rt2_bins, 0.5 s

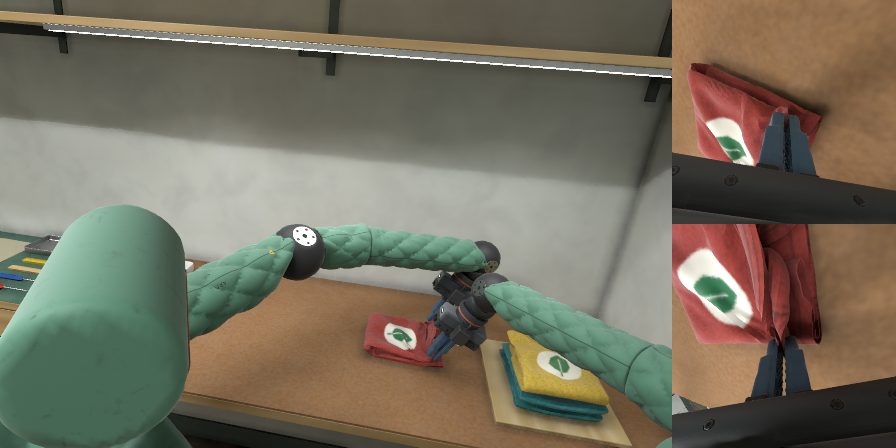R 811 -124 42, -10 46 -88, 32 -82 -47, 5. L 951 -72 45, -26 40 -88, 28 -84 -47, 4. Base. Camera -99 -339 680, 82 46 -35, 51 -86 7

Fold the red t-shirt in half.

0 128 127 129 128 128 128 183 128 127 128 128 128 128 179 128 128 128
